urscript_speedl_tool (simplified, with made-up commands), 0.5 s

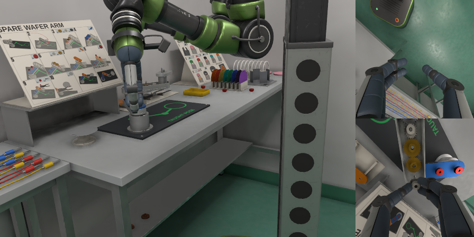R -214 221 1303, 2 100 -6, 35 -6 -94, 9, tips 0 -13 145, 12 14 147, -12 13 147. L -103 174 686, 0 100 1, 12 1 -99, 31, tips 0 25 145, 12 -24 146, -12 -24 146. Base. Camera 403, -2 30 95, 100 6 0

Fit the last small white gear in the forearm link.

right: speedl(in_tool([0.002, 0.003, 0.021, -0.01, 0.02, 0.00]), a=5)
right: rq_move(255)
right: set_thumb([0.000, 0.000, 0.000])
right: set_index([0.000, 0.000, 0.000])
right: set_middle([0.000, 0.000, 0.000])
left: speedl(in_tool([0.000, 0.000, 0.000, 0.00, 0.00, 0.00]), a=5)
left: rq_move(192)
left: set_thumb([0.000, 0.000, 0.000])
left: set_index([0.000, 0.000, 0.000])
left: set_middle([0.000, 0.000, 0.000])
set_base([0.000, 0.000, 0.000])
